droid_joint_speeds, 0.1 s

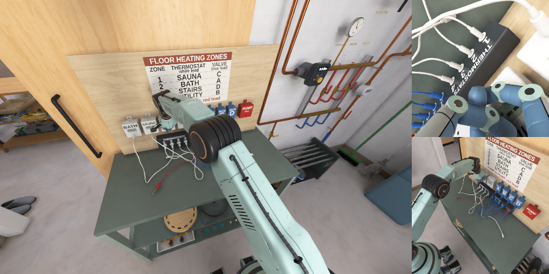R joints -18 47 49 -9 56 16, 708 211 183, 37 3 -93, 93 9 37, 15, tips 0 29 98, 3 2 130, 11 -9 116. Torso joints 277. Base. Camera 53 186 685, 72 -21 -66, -28 -96 0

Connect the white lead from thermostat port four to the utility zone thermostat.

[-0.01, 0.02, -0.03, 0.00, 0.02, 0.00, 0.86, 0.000, 0.000, 0.000, 0.000, 0.000, 0.000, 0.000, 0.000, 0.000, 0.000, 0.000, 0.000, 0.00]
